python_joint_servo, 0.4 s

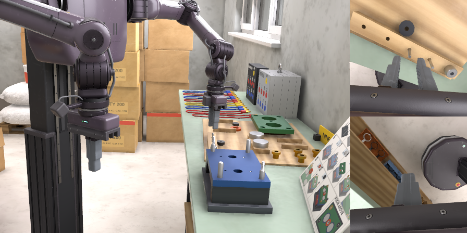R joints 104 71 -122 122 -71 -6 49, 370 -300 167, 0 0 -100, -100 0 0, 0. L joints 93 84 -123 114 -62 -11 -12, 336 389 98, 0 0 -100, 78 -63 0, 26. Torso joints 844. Base. Camera 919 -878 491, -50 83 -26, 85 52 3
right.servo_j([1.809, 1.233, -2.121, 2.124, -1.247, -0.104, 0.848])
right.gripper.move(0.000)
left.servo_j([1.620, 1.470, -2.144, 1.987, -1.079, -0.198, -0.215])
left.gripper.move(0.026)
torso.move(0.844)
base.move(0.000, 0.000, 0.000)

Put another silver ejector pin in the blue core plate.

left.servo_j([1.620, 1.462, -2.142, 1.987, -1.080, -0.197, -0.207])
